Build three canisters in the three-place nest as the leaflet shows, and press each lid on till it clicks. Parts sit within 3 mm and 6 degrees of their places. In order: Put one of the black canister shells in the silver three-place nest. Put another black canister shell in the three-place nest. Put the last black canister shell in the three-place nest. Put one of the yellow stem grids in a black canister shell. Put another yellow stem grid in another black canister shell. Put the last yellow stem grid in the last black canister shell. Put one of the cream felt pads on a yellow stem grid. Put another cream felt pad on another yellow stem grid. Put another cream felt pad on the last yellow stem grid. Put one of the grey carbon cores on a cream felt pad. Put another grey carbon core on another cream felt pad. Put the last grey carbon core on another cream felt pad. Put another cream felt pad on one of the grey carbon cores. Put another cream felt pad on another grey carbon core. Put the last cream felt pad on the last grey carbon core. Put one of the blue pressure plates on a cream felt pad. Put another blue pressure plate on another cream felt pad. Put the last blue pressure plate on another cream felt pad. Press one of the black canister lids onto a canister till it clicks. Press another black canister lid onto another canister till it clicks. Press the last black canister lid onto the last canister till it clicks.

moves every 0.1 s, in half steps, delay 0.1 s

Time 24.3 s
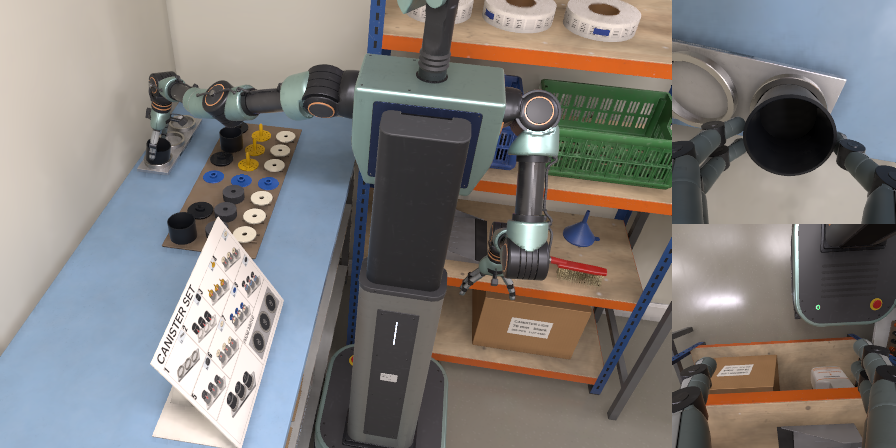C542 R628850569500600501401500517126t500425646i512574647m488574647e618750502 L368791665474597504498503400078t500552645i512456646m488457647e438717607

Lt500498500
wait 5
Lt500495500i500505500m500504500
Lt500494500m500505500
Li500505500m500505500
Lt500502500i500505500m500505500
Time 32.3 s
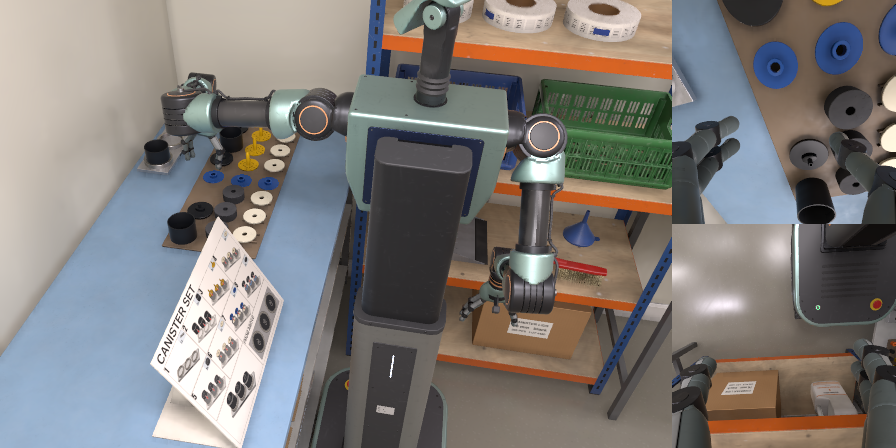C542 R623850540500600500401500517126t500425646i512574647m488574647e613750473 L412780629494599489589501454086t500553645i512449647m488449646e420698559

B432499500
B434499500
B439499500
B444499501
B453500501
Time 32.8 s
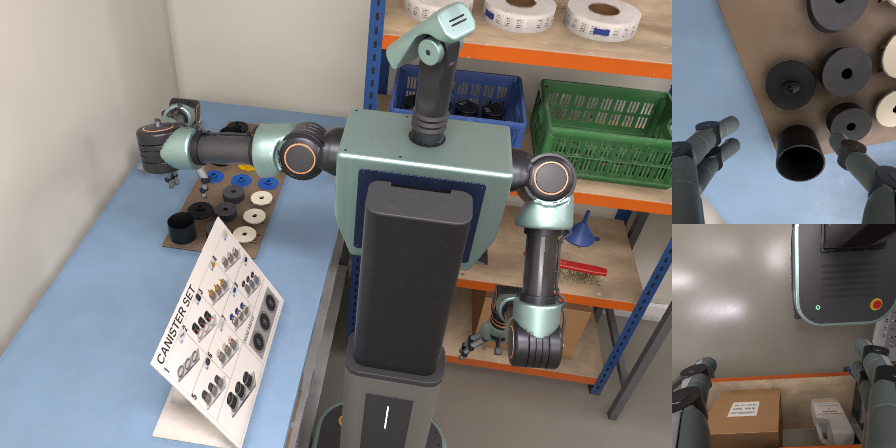C542 R618850506500600501401500517126t500425646i512574647m488574647e608750440 L406780595494599490589501454086t500553645i512449647m488449646e415698525

B464500500
B474500500
B486499500
hold
hold
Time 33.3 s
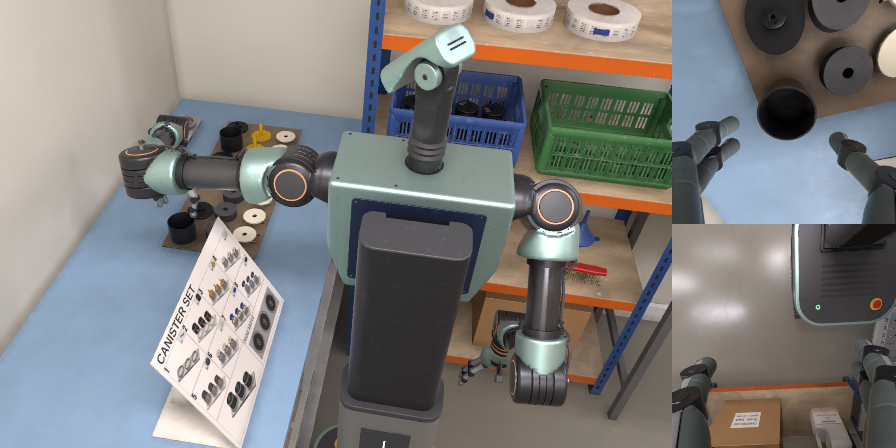C542 R615850488500600501401500517126t500425646i512574647m488574647e605750422 L403780576494599490589501454086t500553645i512449647m488449646e412698508

hold
hold
hold
hold
hold
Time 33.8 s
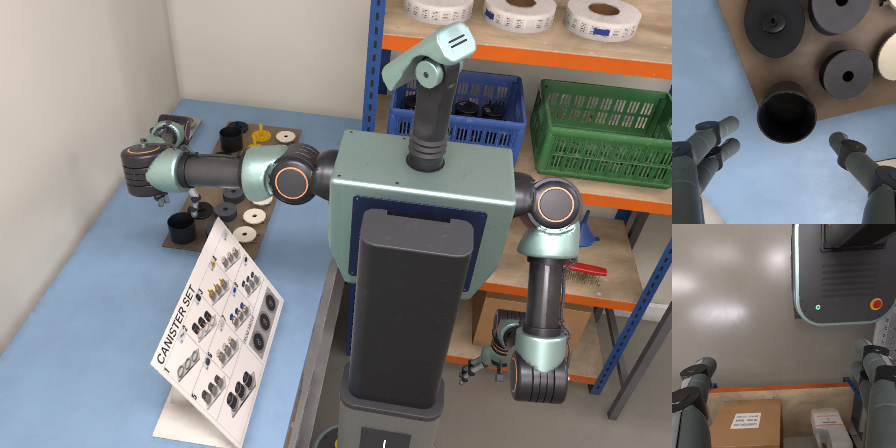C542 R615850489500600500401500517126t500425646i512574647m488574647e606750422 L403780578494599489589500454086t500553645i512449647m488449646e412698508

hold
hold
L500508497
L500516494
L500516494
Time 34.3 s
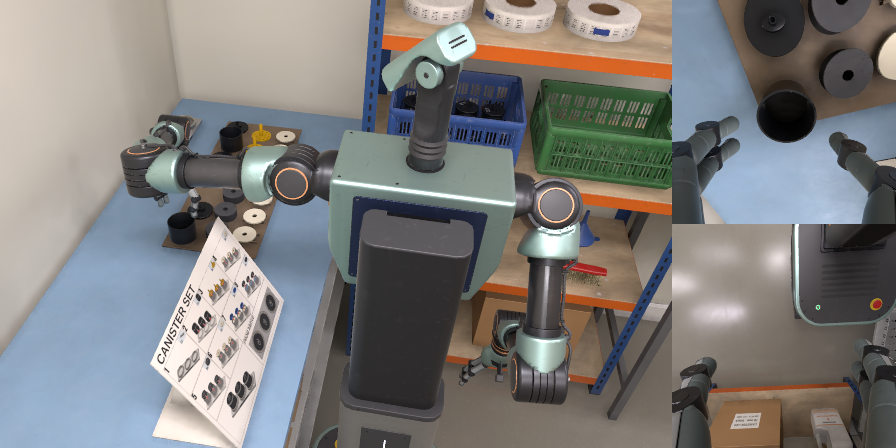C542 R615850489500600500401500517126t500425646i512574647m488574647e606750422 L403781577494599490589501454086t500553645i512449647m488449646e412699508

L501512496
hold
hold
hold
L503512497
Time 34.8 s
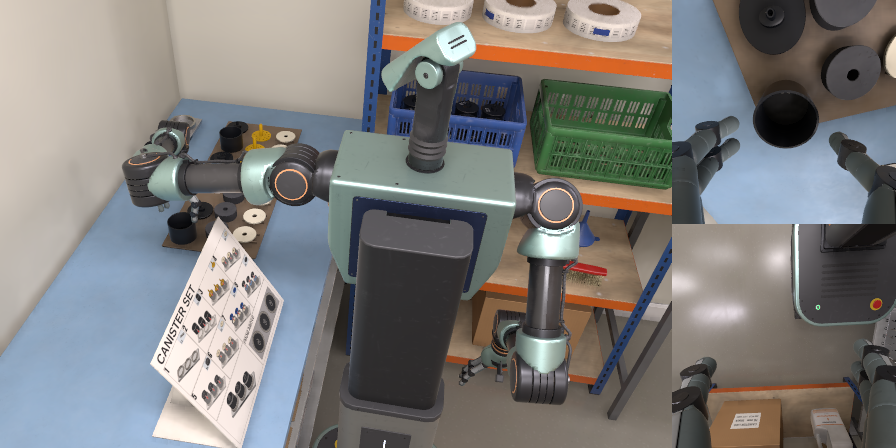C542 R615850489500600501401500517126t500425646i512574647m488574647e606750422 L403784577494599490589500454086t500553645i512449647m488449646e413703507

L504526499t500493500i500503500m500505500
L504536499t500492500i500504500
L503536500i500504500m500505500
L501528499t500498500i500504500m500505500
L501518499t500504500i500504500m500505500
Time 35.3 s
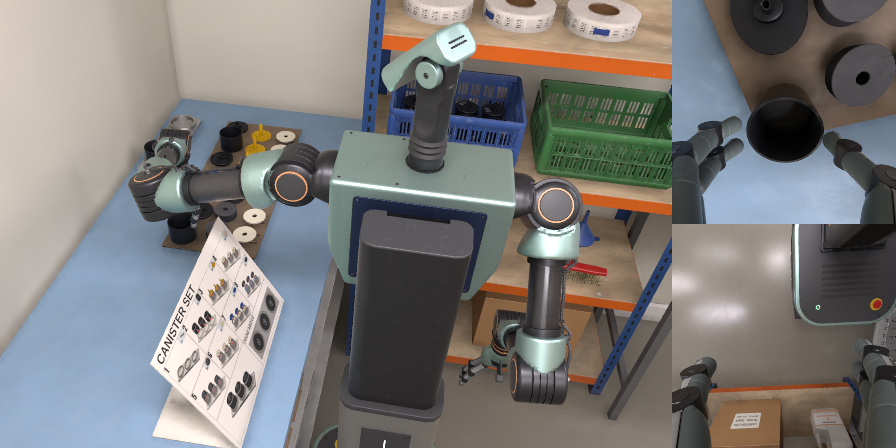C542 R615850489500600501401500517126t500425646i512574647m488574647e606750422 L404790577494599489589500454077t500547645i512452647m488453646e416713506

Lt500505500i500504500m500505500
Li500505500m500505500
Li500505500m500501500
Li500505500m500499500
Li500505500
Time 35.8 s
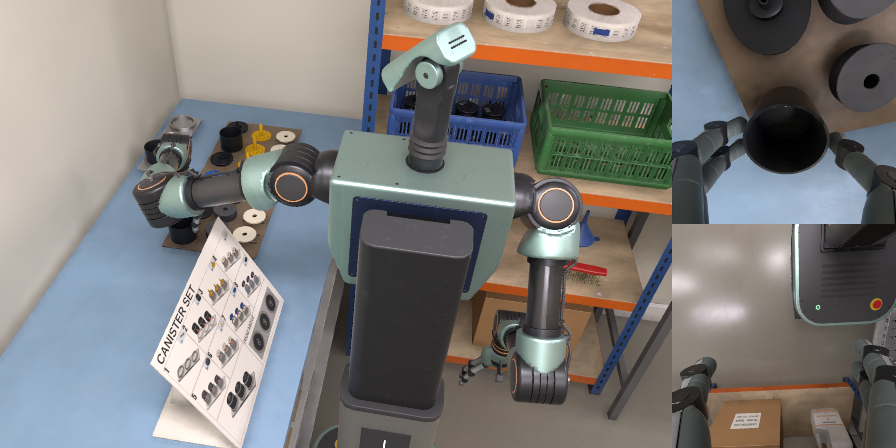C542 R615850489500600501401500517126t500425646i512574647m488574647e606750422 L404794577494599490589500454075t500550645i512458647m488459646e417716506

Li500505500
L501496499t500495500i500501500m500502500
L500484500500502500500t500493500i500502499m500505500
L494470500500504500500t500493500
L480456502500512500500i500505499m500504500
